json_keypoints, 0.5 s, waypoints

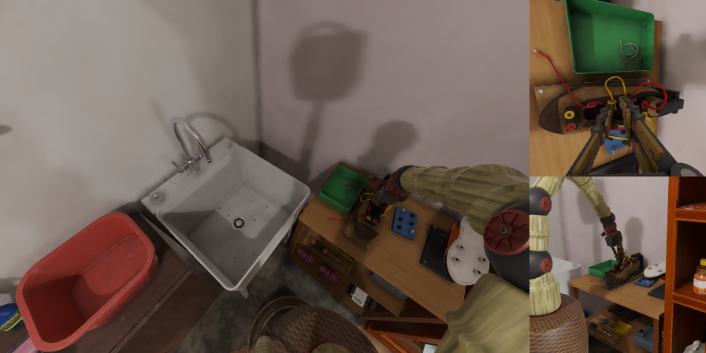R 645 106 127, 35 0 -94, 94 0 35, 19. Base. Head 39 54. Camera 32 238 841, 46 37 -81, 62 -78 0
{"arm": {"points": [602.3, 105.8, 239.5, 626.2, 105.7, 120.3, 663.0, 105.6, 134.1]}, "base": [0.0, 0.0, 0.000], "head": [0.674, 0.941]}

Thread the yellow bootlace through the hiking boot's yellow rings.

{"arm": {"points": [601.6, 105.7, 235.9, 634.4, 105.4, 120.1, 653.1, 105.3, 127.1]}, "base": [-0.1, 0.0, 0.000], "head": [0.673, 0.941]}
